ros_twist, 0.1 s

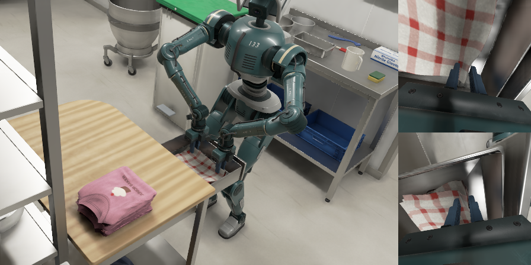R 342 18 707, 0 1 -100, -100 0 0, 19. L 341 190 709, 0 0 -100, -100 -2 0, 22. Base. Camera 1490 1016 1892, -62 -53 -58, -72 68 14

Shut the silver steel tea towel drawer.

right_twist: {linear: {x: -0.013, y: -0.008, z: 0.010}, angular: {x: 0.00, y: 0.00, z: 0.00}}
right_gripper: {position: 0.019}
left_twist: {linear: {x: -0.026, y: 0.001, z: 0.009}, angular: {x: 0.00, y: 0.00, z: 0.00}}
left_gripper: {position: 0.022}
cmd_vel: {linear: {x: 0.000, y: 0.000}, angular: {z: 0.00}}
